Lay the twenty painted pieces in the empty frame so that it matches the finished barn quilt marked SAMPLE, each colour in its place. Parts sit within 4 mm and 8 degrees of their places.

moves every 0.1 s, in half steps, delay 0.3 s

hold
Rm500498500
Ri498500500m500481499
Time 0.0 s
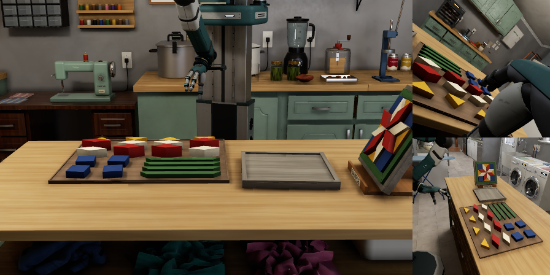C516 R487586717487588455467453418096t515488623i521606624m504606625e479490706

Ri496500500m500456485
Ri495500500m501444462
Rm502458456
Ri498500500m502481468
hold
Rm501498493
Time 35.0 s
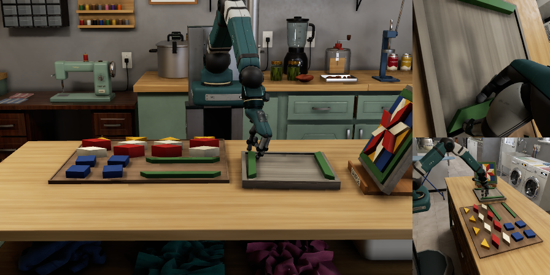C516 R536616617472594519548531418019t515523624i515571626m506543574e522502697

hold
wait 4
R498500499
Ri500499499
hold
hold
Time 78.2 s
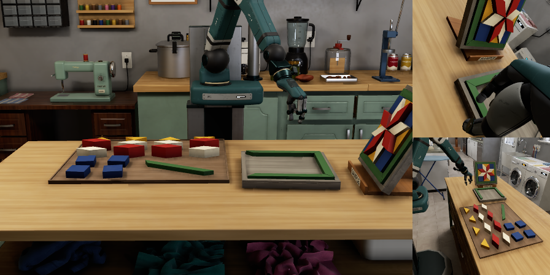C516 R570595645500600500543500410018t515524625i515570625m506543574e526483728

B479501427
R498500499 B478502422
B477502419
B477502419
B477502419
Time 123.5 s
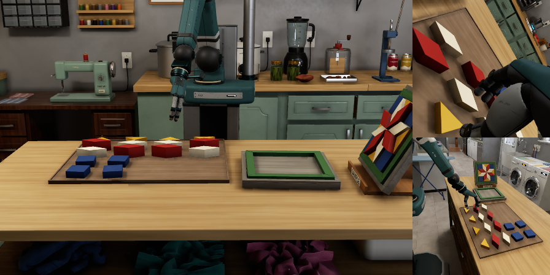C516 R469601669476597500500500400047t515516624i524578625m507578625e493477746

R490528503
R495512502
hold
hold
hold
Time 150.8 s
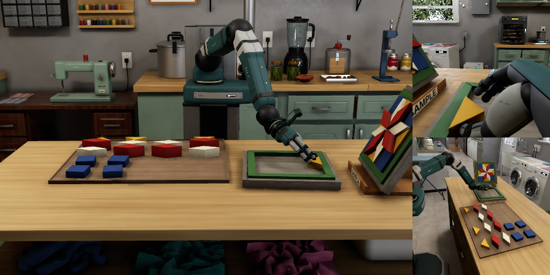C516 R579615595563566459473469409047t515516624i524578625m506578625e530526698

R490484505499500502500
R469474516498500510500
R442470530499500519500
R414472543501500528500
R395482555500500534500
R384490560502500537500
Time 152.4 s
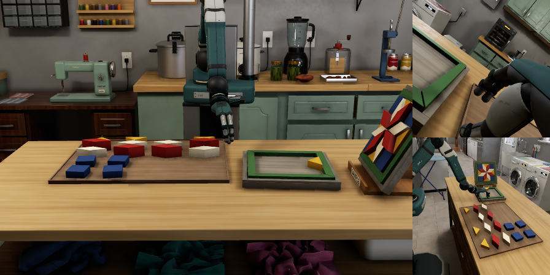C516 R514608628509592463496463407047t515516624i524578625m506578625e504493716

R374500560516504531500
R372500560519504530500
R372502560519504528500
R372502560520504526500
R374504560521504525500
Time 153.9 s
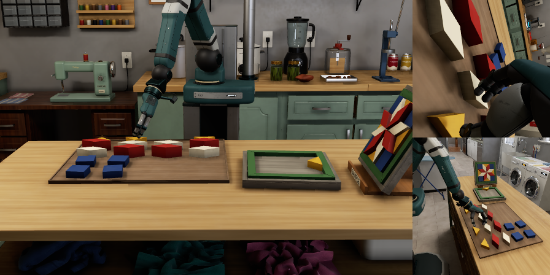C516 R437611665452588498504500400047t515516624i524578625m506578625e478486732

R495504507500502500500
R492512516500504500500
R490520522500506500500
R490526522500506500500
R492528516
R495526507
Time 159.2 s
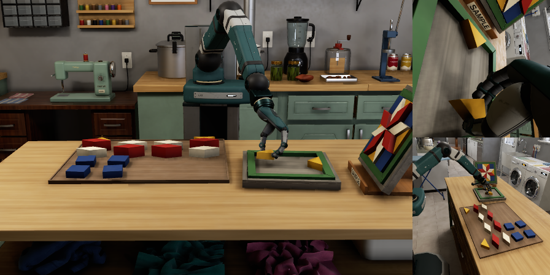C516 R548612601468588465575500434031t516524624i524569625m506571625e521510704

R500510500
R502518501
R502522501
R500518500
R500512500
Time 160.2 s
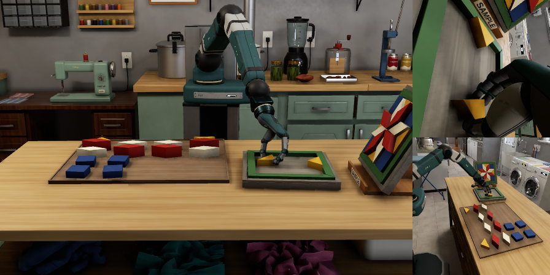C516 R548617601469588465575500434031t516524624i524569625m506571625e521513702

Rt500499500i500501500m500501500
Rt500497500i500503500m500503500
Rt500495500i500506500m500506500
Rt500493500i500508500m500507500
Ri500506500m500504500
Rt500497500i500503500
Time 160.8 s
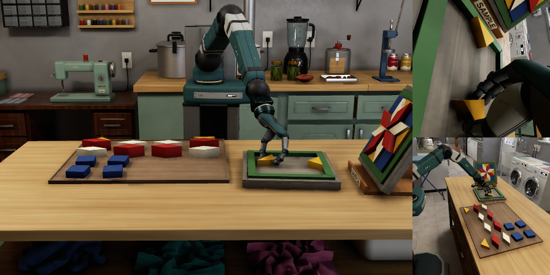C516 R548617601469588465575500434037t515521624i524572625m506574625e521513702

hold
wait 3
R500486500
R503468499501504496500
R510454495511520483500
R519452490521538467500
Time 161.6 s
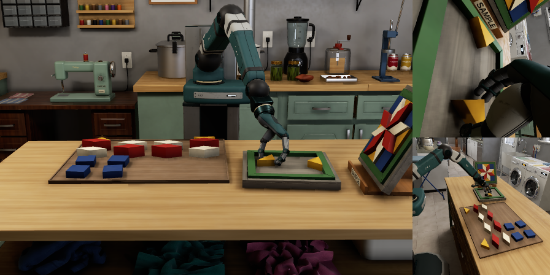C516 R548617601468588465575500434047t515516624i524578625m506578625e521512702

R526472486529554455500
R529502485530562451500
R523530489524552462500
R511546493515534476500
R494540494507518488500
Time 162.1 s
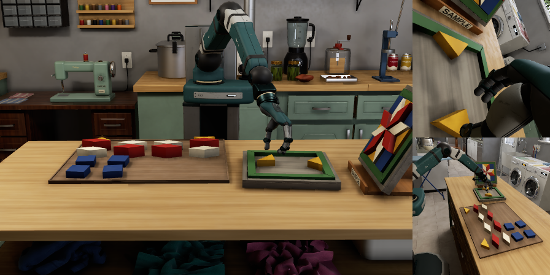C516 R552608600482597484554496416047t515516624i524578625m506578625e521511703

R476526491501510496500
R462512488500506500500
R455504488500506500500
R458500493500506500500
R465500498500504500500
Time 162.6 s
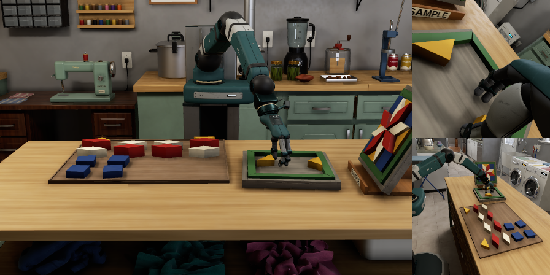C516 R554616598500600500527500404047t515516624i524578625m506578625e522519698

R477500500500502500500
R487500502500502500500
hold
hold
hold
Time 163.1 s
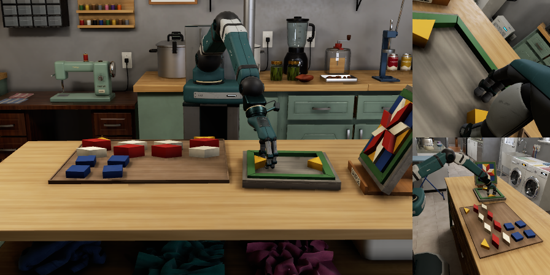C516 R544617596500600500522500402047t515516624i524578625m506578625e518519697

R503494499
R502486501
R493472512
R482462527
R464460553499502502500
R445466576499504502500
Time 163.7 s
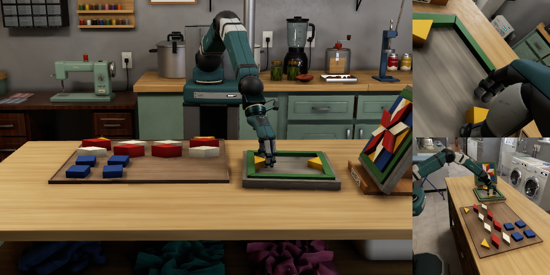C516 R544616596500600500522500402047t515516624i524578625m506578625e518518698

R432480594501506503500
R426492603501508503500
R426498605501508503500
R426500605501508503500
R423500606503510503500
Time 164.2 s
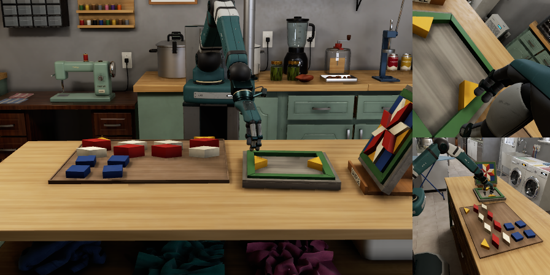C516 R533607612499600499519499402047t515516624i524578625m506578625e512501709

R423502606503510503500
R424502604501512503500
R425504600501512503500
R430508594503512503500
R439512580503512503500
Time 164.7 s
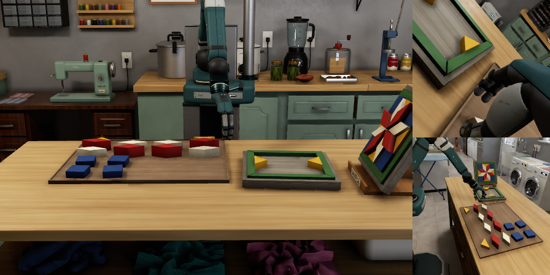C516 R511607643497600499509499400047t515516624i524578625m506578625e503484729

R456512556501510503500
R471510534502506501500
R483506517
hold
R496500501500500500500
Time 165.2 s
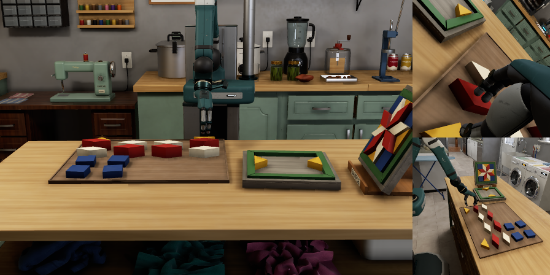C516 R497609664495600499499499400047t515516624i524578625m506578625e499480737

hold
R500500500
R504508508
R505516515
R507526522
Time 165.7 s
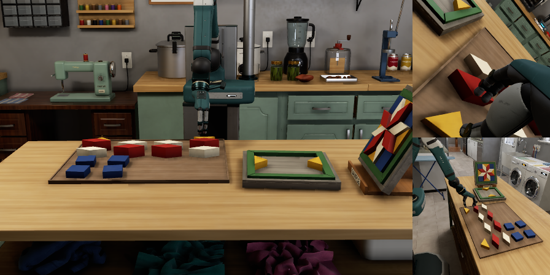C516 R495609665495600500498500400047t515516624i524578625m506578625e498480737

R509534522500498500500
R505534515
R502530507
R501522504
R502512501
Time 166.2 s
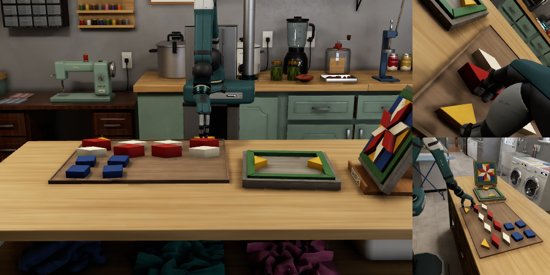C516 R497616670495600500499500400047t515516624i524578625m506578625e498482732

R500506500
hold
hold
hold
Rt500506500i500495500m500495500
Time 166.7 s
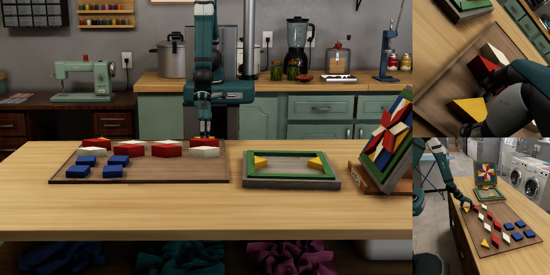C516 R497620670495600500499500400047t515516624i524578625m506578625e498484729

hold
Ri500495500m500495500
Rt500504500i500495500m500495500
Rt500504500i500495500m500495500
Rt500504500i500495500m500495500
Rt500499500i500495500m500495500
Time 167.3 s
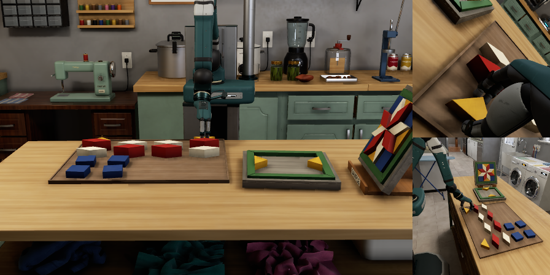C516 R497620670495600500499500400035t515522624i524572625m506572625e498484729

Rt500503499i499499499m500499499
Rt500505499
Rt500507499i499499500m500499499
Ri500498500
Ri500497500
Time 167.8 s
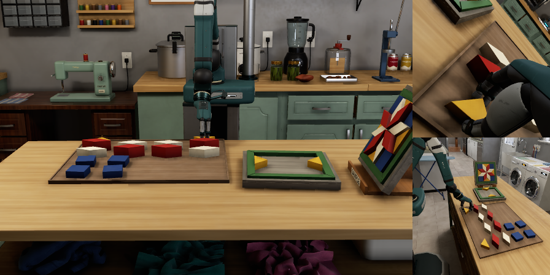C516 R497620670495600500499500400031t515522624i524568625m506568625e498484729

hold
hold
R500488500
R503474497
R516456485500496500500
R533446467500490500500
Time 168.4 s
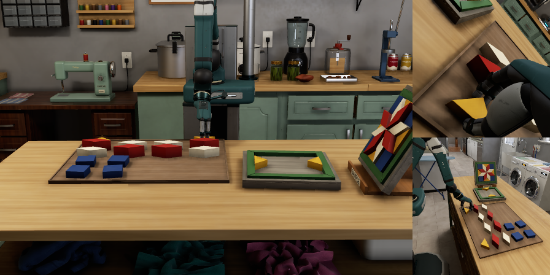C516 R497620670495600500499500400030t515524624i524569626m506569625e498484729

R557452442500484500500
R579464422500480500500
R595480409500478500500
R601494403500478500500
R604500402500480500500
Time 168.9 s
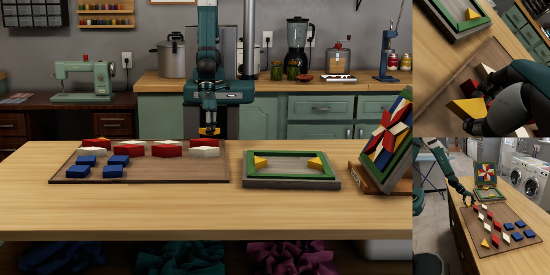C516 R504609663495600499506500400030t515524624i524569626m506569625e501480736

R606500402498482499500
R606500402498484499500
R604502402498486499500
R600508407498488499500
R593514413498488499500
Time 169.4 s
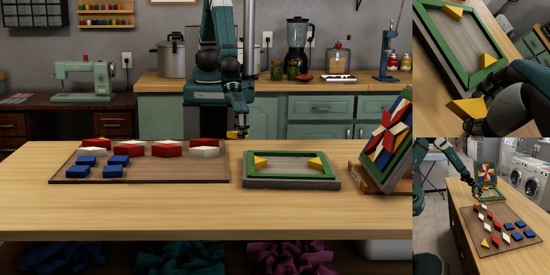C516 R530606637494600499526501403030t515524624i524569626m506569625e510488723

R574524431498492499500
R554534451498494499500
R529532474
R512526490
hold
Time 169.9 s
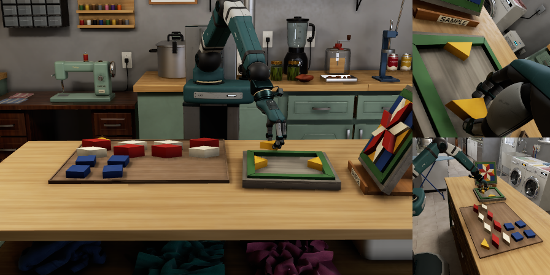C516 R554609614495600499537501407030t515524624i524569626m506569625e521504708

R500504500
R500502500498500499500
R500500500
hold
hold
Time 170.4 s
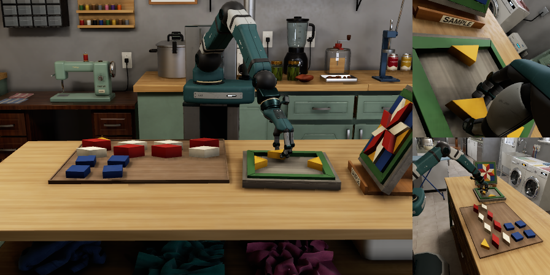C516 R558614610495600498538500408030t515524624i524569626m506569625e524510704

R499504502
R498508499
R498510499
R500510500
hold
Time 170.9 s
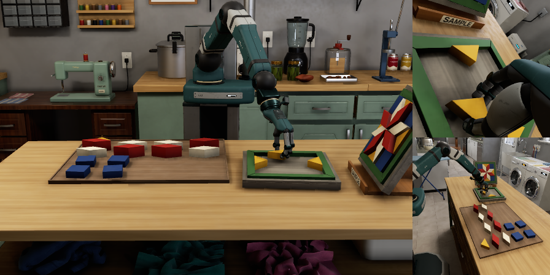C516 R558615610495600498538500408030t515524624i524569626m506569625e524510704

hold
hold
Rt501502500i500498500m500499500
Rt499500500i500499500m500499500
Rt500498500i500502500m500502500
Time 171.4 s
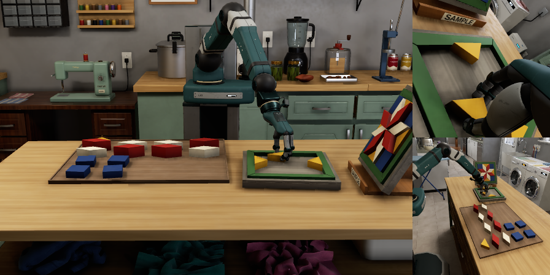C516 R558617610495600498538500408030t515524624i524569626m506569625e524511704

Rt500496500i500505500m500505500
Rt500492500i500510500m500509500
Rt500494500i500508500
Ri500504500
hold
hold
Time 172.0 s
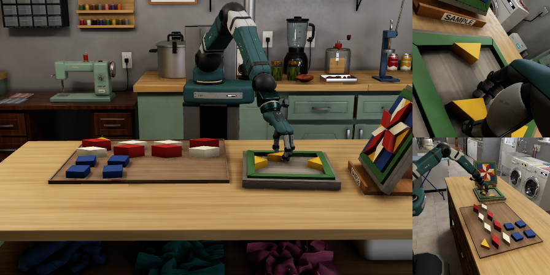C516 R558616610495600498538500408039t515520625i524574626m506574625e524511704

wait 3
R500484500
R496468501504502501500
R481452499516506502500
R464448500528512504500
R453478500538518505500
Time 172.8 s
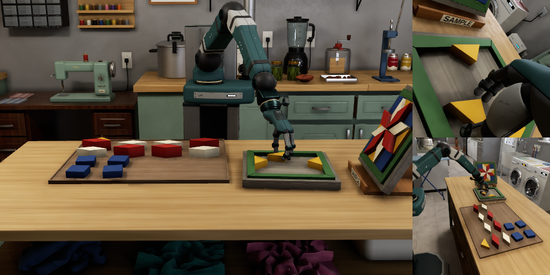C516 R558613610495600499538501407047t515516625i524578626m506578625e523510705

R452518502540518506500
R473540505528512504500
R496540511512502502500
R512524526502496501500
R522508533500494500500
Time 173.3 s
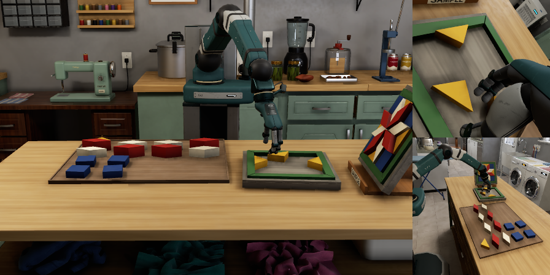C516 R548611612492595529525530408047t515516625i524578626m506578625e520515700

R519500535
R511500529500498500500
R503500520500498500500
R500500511
hold
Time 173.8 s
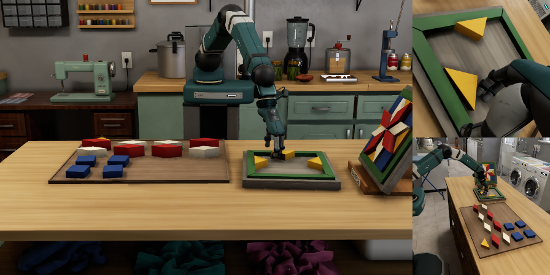C516 R552614620491595530528531409047t515516625i524578626m506578625e522512703

hold
R501492498
R501482498
R498462499
R494442506496500499500
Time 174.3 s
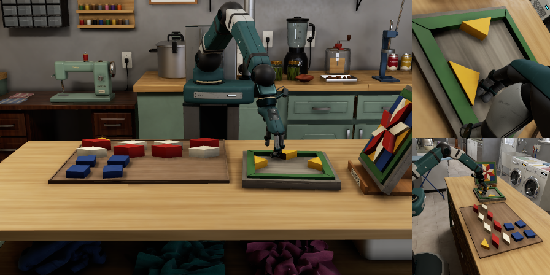C516 R552614621491595530528531409047t515516625i524578626m506578625e522511704

R476430530487502495500
R457430554479506494500
R440448576471508492500
R433470584467508492500
R445488569474506495500
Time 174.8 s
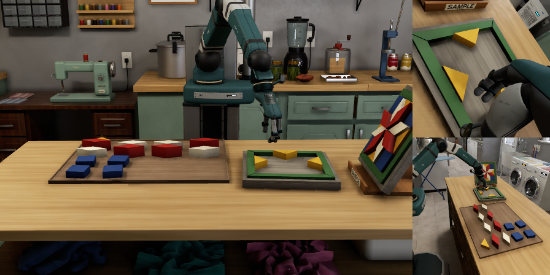C516 R549601625493597523528524407047t515516625i524578626m506578625e520502710

R464498546484504496500
R482504519
R494502504498502499500
hold
hold
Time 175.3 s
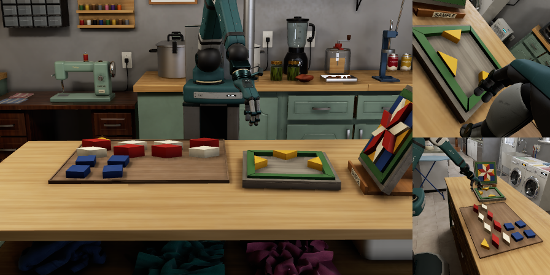C516 R536595641500600500523500403047t515516625i524578626m506578625e511484731

hold
B499500494
B497500484
B495500472
R497500501 B494500461
B492500450
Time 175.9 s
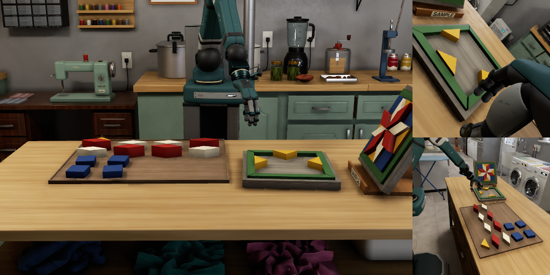C516 R535595641500600500522500402047t515516625i524578626m506578625e510483732

R498500499 B490501442
B489501434
B488501429
R498500499 B487501425
B487501423
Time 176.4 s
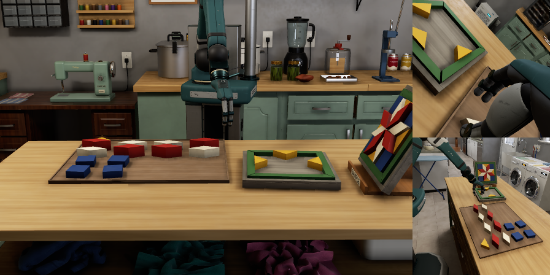C516 R508595642500600500504500400047t515516625i524578626m506578625e500483736

B487501422
B487501424
B487501426
B488501430
B489501437
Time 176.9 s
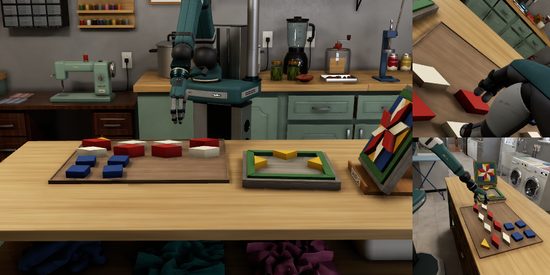C516 R468595653500600500475500403047t515516625i524578626m506578625e487483746

B491501445
R500500500 B492501454
B494500463
R500500500 B496500474
B498500486
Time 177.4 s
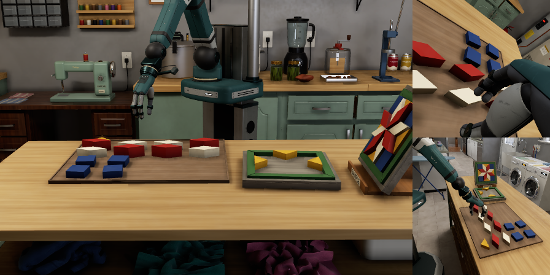C516 R441595669500600500454500411047t515516625i524578626m506578625e480483755

R501500498 B502500497
B511500506
B525501514
B538501521
B549501525
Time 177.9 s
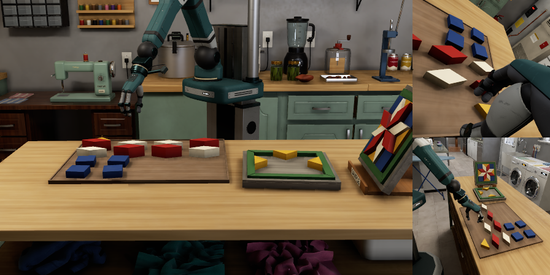C516 R431595676500600500447500415047t515516625i524578626m506578625e477483757

R501502498 B556502528
B561502532
B561502531
B559502530
B553502528
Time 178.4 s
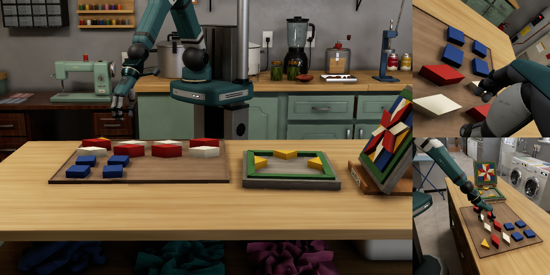C516 R426595653500600500456500410047t515516625i524578626m506578625e462483736

B544501523
B532501516
R501498504 B519500510
hold
hold
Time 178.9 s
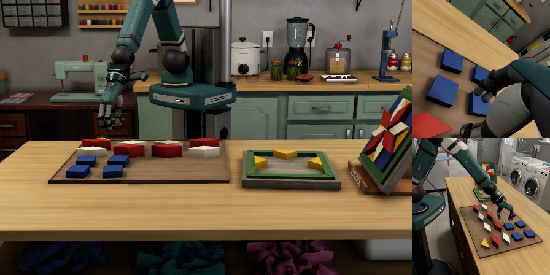C516 R421596626500600500464500407047t515516625i524578626m506578625e451483716

hold
hold
R499500497
hold
hold
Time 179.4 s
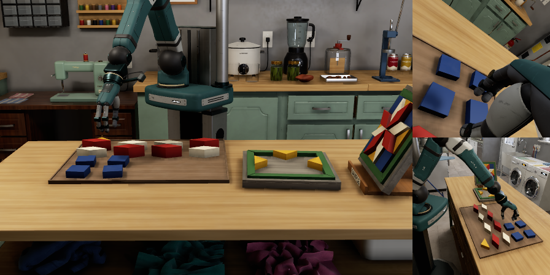C516 R420595623500600500466500406047t515516625i524578626m506578625e449483712

hold
hold
R499492502501502498500
R496484505505508493500
R490482516511522483500
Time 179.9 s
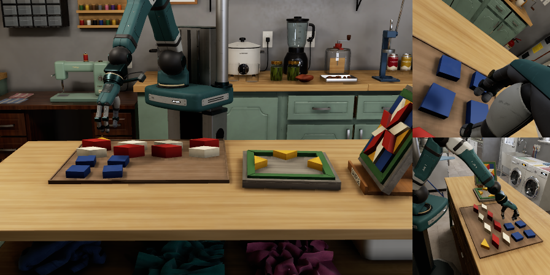C516 R421595622500600500466500406047t515516625i524578626m506578625e449483712

R487484525517540470500
R481490536524556462500
R475498544530568458500
R475502546534576459500
R474504548537578462500
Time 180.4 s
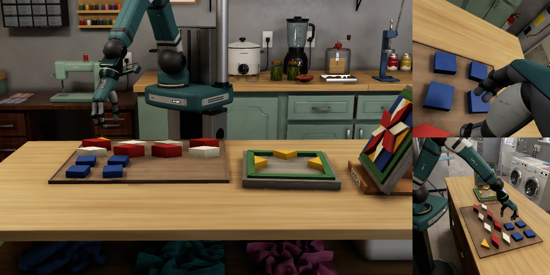C516 R419591627518598508447516417047t515516625i524578626m506578625e448482714

R475504551539578468500
R476504553542580473500
R478504554545580476500
R482504551547578481500
R484502550550578486500
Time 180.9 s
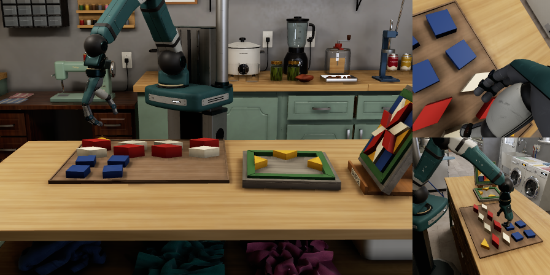C516 R414591641560580508421560489047t515516625i524578626m506578625e441486710

R486502550555576490500
R488504551557574495500
R489510549560570498500
R492528544559560502500
R493550538556552505500
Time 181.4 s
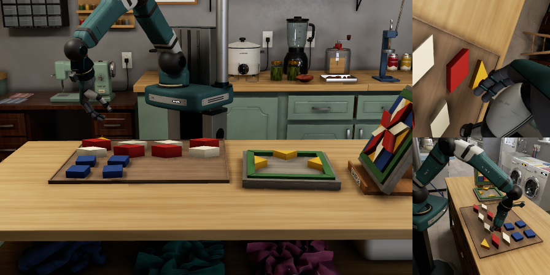C516 R409592655569572495449553568047t515516625i524578626m506578625e432493705

R493570531549542505500
R495580526543532505500
R498566518532522505500
R498542512519514505500
R500520506508506503500
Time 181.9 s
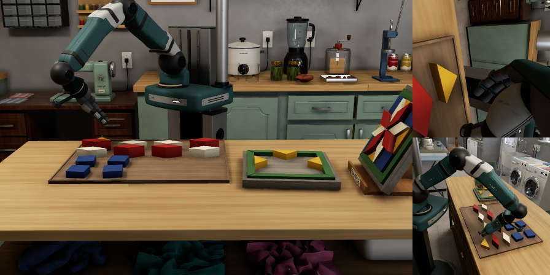C516 R406606665564577501488509599047t515516625i524578626m506578625e422508695

hold
R502500501500500500500
hold
R498500499
R490504503500502500500
R485510507500506500500
